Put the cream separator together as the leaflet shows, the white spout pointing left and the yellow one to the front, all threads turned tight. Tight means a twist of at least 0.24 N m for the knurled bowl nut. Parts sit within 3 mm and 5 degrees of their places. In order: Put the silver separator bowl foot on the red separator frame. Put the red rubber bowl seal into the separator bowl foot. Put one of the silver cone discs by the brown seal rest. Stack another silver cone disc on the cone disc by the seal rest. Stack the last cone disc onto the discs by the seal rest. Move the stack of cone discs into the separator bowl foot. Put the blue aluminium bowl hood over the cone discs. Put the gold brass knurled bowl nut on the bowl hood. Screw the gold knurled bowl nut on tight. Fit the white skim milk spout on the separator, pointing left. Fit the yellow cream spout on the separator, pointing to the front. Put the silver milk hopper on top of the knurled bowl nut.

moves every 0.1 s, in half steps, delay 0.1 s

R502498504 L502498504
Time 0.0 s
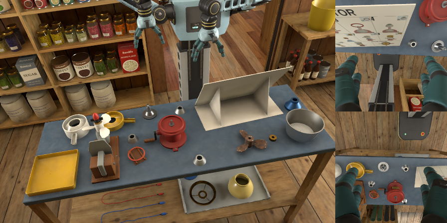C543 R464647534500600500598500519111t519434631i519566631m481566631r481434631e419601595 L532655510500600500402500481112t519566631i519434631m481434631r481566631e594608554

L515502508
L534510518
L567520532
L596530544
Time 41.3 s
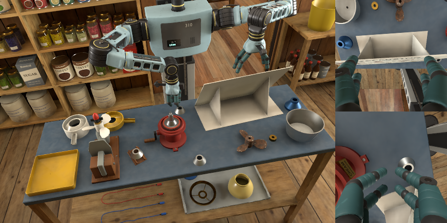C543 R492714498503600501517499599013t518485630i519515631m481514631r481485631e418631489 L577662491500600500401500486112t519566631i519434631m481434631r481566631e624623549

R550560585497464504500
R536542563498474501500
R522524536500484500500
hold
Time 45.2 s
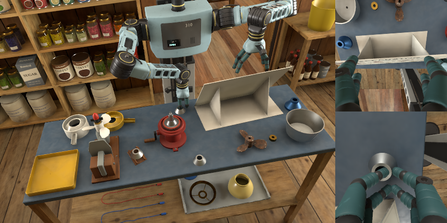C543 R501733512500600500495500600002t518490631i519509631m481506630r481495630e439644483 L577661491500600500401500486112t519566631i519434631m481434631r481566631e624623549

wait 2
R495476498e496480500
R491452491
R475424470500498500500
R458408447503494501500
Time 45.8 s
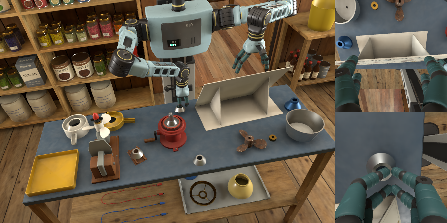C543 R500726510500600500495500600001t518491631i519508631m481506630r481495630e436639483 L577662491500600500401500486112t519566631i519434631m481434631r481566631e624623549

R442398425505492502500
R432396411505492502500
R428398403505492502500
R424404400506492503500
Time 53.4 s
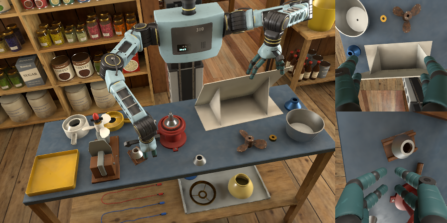C543 R460719426492596527476472593012t518485631i519514632m481514631r481486631e429641475 L589661479500600500401500485112t519566631i519434631m481434631r481566631e636623536

hold
hold
R522490504497500499500
R549480508492500498500
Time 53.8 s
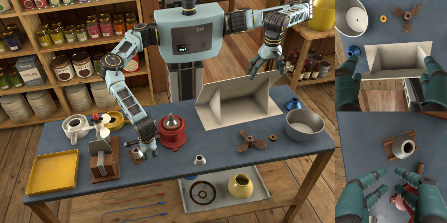C543 R461719426492596527476472593012t518485631i519514632m481514631r481486631e430641475 L589661478500600500401500485112t519566631i519434631m481434631r481566631e636623536

R587468510486500496500
R618462512484500495500
R640466512483500493500
R652482514480500492500
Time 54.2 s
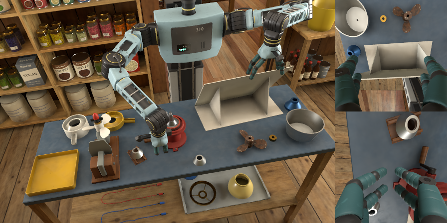C543 R479713427494598518475481595012t518485631i519514632m481514631r481486631e434638473 L589661478500600500401500485112t519566631i519434631m481434631r481566631e636623536

R655506515480500492500
R653528516480500492500
R641548513480500492500
R625558513483500493500
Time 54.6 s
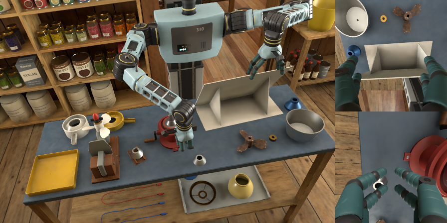C543 R502716428496600508475491596013t518485631i519514632m481514631r481486631e445639471 L589661478500600500401500485112t519566631i519434631m481434631r481566631e636623536

R596552510486500494500
R567540507490500494500
R537524505
hold
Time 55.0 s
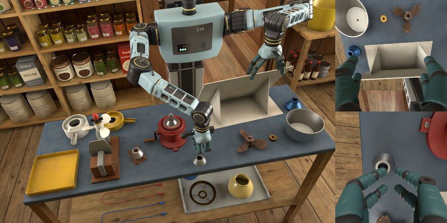C543 R519724429499600501474499597013t518485631i519514632m481514631r481486631e459645470 L590661478500600500401500485112t519566631i519434631m481434631r481566631e636623536

hold
hold
R498500501
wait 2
R497518504
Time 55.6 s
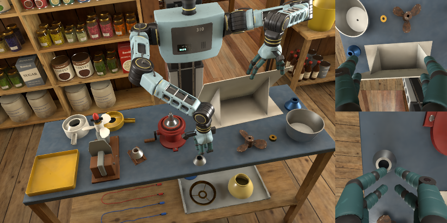C543 R520725429500600500474500597013t518485631i519514632m481514631r481486631e459645470 L589661478500600500401500485112t519566631i519434631m481434631r481566631e636623536

R497536504
R496544502
R496540502497500499500
R496524502
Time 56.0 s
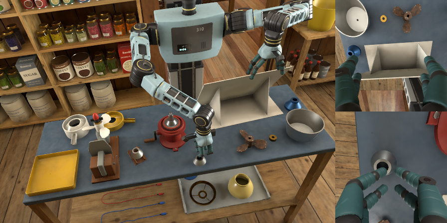C543 R520730430500600501474499597013t518485631i519514632m481514631r481486631e461648470 L589661478500600500401500485112t519566631i519434631m481434631r481566631e636623536

hold
R496502502
hold
hold
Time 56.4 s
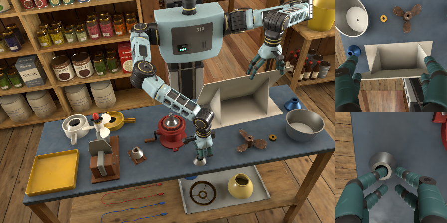C543 R519733429500600499474501597013t518485631i519514632m481514631r481486631e461649471 L589661478500600500401500485112t519566631i519434631m481434631r481566631e636623536

hold
Rt500504500i500494499m500496500r500504500
hold
Rr500504500
Rt500504500i500495500m500496500r500504500
Rt500499500i500501500m500496500r500504500
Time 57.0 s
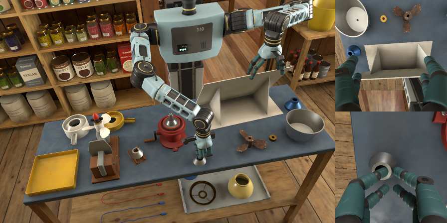C543 R519733429500600499474501597005t518488631i519510631m481511631r481489631e461649471 L589661478500600500401500485112t519566631i519434631m481434631r481566631e636623536

Ri500501500r500504500
Rm500496500r500504500
Rt500501500i500498499m500500501r500501500
Rt500504499i500493498m500496498r500504498
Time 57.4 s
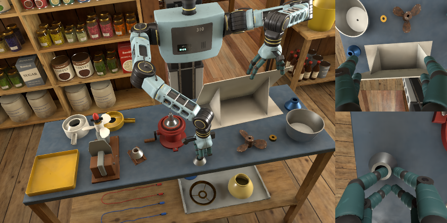C543 R519733429500600499474501597007t518487631i519511631m481507631r481493631e461649471 L589661478500600500401500485112t519566631i519434631m481434631r481566631e636623536

Rt500507497i500488495m500491495r500509495
Rt500508497i500488495m500490495r500510495
Rm500490495
Rm500491496
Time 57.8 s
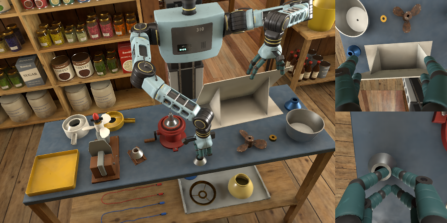C543 R519733429500600499474501597002t518490630i519508630m481506630r481494630e461649471 L589661478500600500401500485112t519566631i519434631m481434631r481566631e636623536

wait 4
R496500502
hold
hold
R494476501e496482497
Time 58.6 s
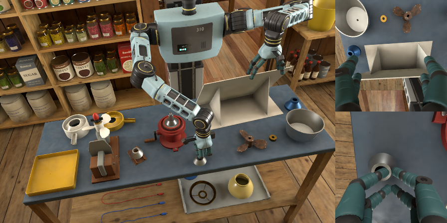C543 R519733429500600499474501597002t518490630i519508630m481506630r481494630e461649471 L589661478500600500401500485112t519566631i519434631m481434631r481566631e636623536

R486452503
R458422506503500501500
R429406511505500502500
R399400515508500502500
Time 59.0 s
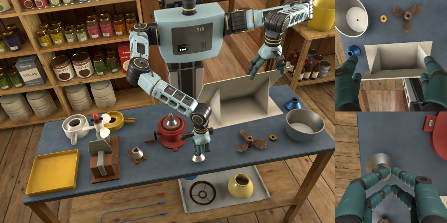C543 R514722430500600500474500597001t518490630i519507630m481506630r481494630e453642470 L590661478500600500401500485112t519566631i519434631m481434631r481566631e636623536

R380402517508500502500
R365412520511500503500
R359424521511500503500
R350450521514500504500
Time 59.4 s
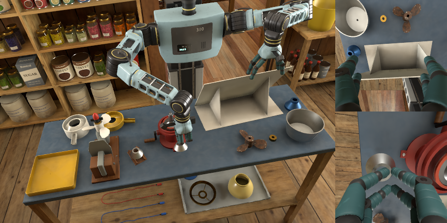C543 R496709433499600504475496597001t518490630i519507630m481506630r481494630e438634473 L589661478500600500401500485112t519566631i519434631m481434631r481566631e636623536

R346478521514500504500
R346516521514500504500e407504552
R351544523512500505500
R364562521511500503500
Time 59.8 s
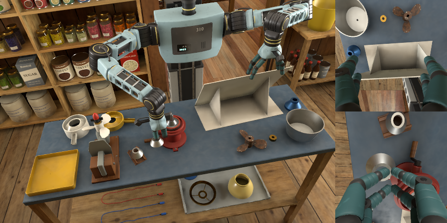C543 R470706436498599510475490596001t518491630i519507630m481506630r481494630e419632481 L589661478500600500401500485112t519566631i519434631m481434631r481566631e636623536

R379564519509500504500
R406554514506500503500
R431540512
R463522506
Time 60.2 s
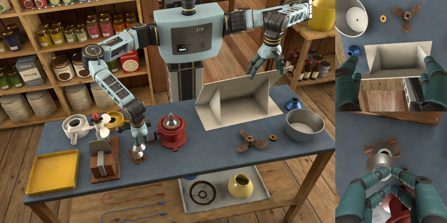C543 R450717439496599515475484596000t518491630i519507630m481506630r481494630e408637489 L589661478500600500401500485112t519566631i519434631m481434631r481566631e636623536

R482510505501500502500
hold
hold
hold
hold
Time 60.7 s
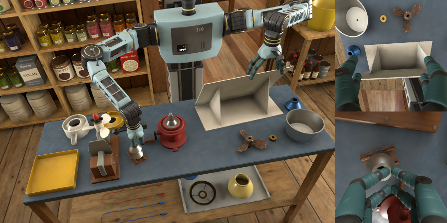C543 R447718440496599516475484595000t518491630i519507630m481506630r481494630e408638490 L589661478500600500401500485112t519566631i519434631m481434631r481566631e636623536

hold
R503498501
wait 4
R499506503503500501500
R499516503508500502500
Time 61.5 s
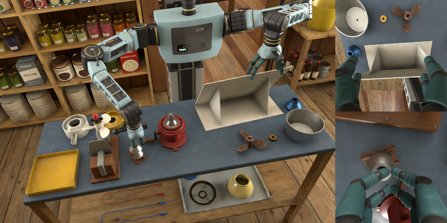C543 R448718440496599516475484595000t518491630i519507630m481506630r481494630e408638489 L589661478500600500401500485112t519566631i519434631m481434631r481566631e636623536

R499528503
R499534503
R499532503
R499526503
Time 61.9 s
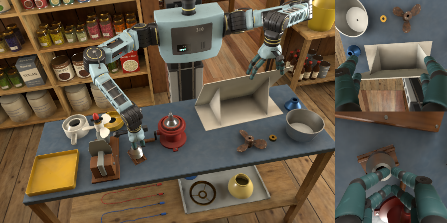C543 R447722440495598520475480595000t518491630i519507630m481506630r481494630e410639487 L589661478500600500401500485112t519566631i519434631m481434631r481566631e636623536

R499516503
hold
hold
hold
